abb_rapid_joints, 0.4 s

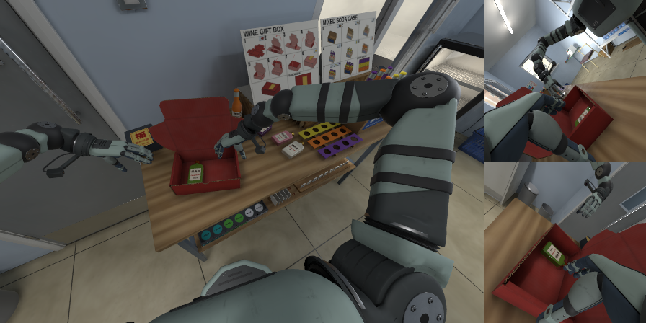R joints 129 36 49 106 26 -22 -78, 496 -88 921, 1 0 -100, 37 93 1, 79, tips 12 -8 104, 17 82 106, 3 86 105, -11 86 102. L joints 122 46 40 75 5 -75 -108, 516 215 955, -5 -34 -94, 16 92 -35, 81, tips 13 11 103, 18 -89 104, 3 -90 105, -10 -90 102. Torso joints 640. Base. Camera 127 -21 1366, 59 -17 -79, -28 -96 0
T_ROB_R: MoveAbsJ [129.0,36.3,49.0,105.9,25.6,-21.8,-78.1], vmax, fine, tool0;
T_ROB_R: g_MoveTo 79.1;
T_ROB_R: Set_thumb [12.1,-7.6,104.1];
T_ROB_R: Set_index [17.2,82.4,106.3];
T_ROB_R: Set_middle [2.9,85.8,105.5];
T_ROB_R: Set_ring [-10.9,86.3,102.1];
T_ROB_L: MoveAbsJ [121.7,45.5,40.1,75.1,5.3,-75.5,-108.1], vmax, fine, tool0;
T_ROB_L: g_MoveTo 80.6;
T_ROB_L: Set_thumb [12.6,10.9,103.1];
T_ROB_L: Set_index [17.8,-89.0,104.3];
T_ROB_L: Set_middle [3.0,-89.7,105.3];
T_ROB_L: Set_ring [-10.4,-90.0,101.9];
Set_torso [639.9];
Set_base [0.0,0.0,0.0];

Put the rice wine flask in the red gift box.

T_ROB_R: MoveAbsJ [138.3,52.3,39.0,109.6,31.7,-20.5,-80.4], vmax, fine, tool0;
T_ROB_R: g_MoveTo 77.8;
T_ROB_R: Set_thumb [12.1,-6.6,104.1];
T_ROB_R: Set_index [17.4,85.3,105.2];
T_ROB_R: Set_middle [2.9,86.2,105.5];
T_ROB_R: Set_ring [-10.8,86.1,102.0];
T_ROB_L: MoveAbsJ [121.6,45.4,40.2,74.9,5.3,-75.5,-108.1], vmax, fine, tool0;
T_ROB_L: Set_thumb [12.6,11.1,103.1];
T_ROB_L: Set_index [17.7,-88.7,104.5];
T_ROB_L: Set_middle [3.1,-89.9,105.2];
T_ROB_L: Set_ring [-10.3,-90.3,101.8];
Set_base [-0.1,0.1,0.0];
